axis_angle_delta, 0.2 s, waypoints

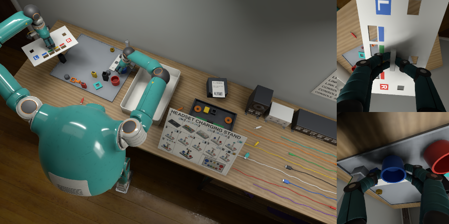R 583 0 49, 15 30 -94, -89 45 0, 47, tips 0 -32 145, 12 32 147, -12 32 146. L 485 367 284, 0 0 -100, 64 77 0, 6, tips 0 12 145, 12 -11 147, -12 -11 146. Base. Camera -320 -414 1492, 42 4 -91, 21 -98 6

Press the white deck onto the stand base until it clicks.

right position: 0.0 0.0 0.4; gripper: 3.1; thumb: 0.0 3.1 -1.2; index: 0.0 -2.3 -0.7; middle: 0.0 -2.2 -0.6
left position: 0.0 0.0 0.1; rotation: 0.16 -0.52 0.84 0.1; gripper: 0.0; thumb: 0.0 -2.6 -1.6; index: 0.0 2.3 -1.1; middle: 0.0 2.2 -1.1
base: 0.0 0.0 0.0
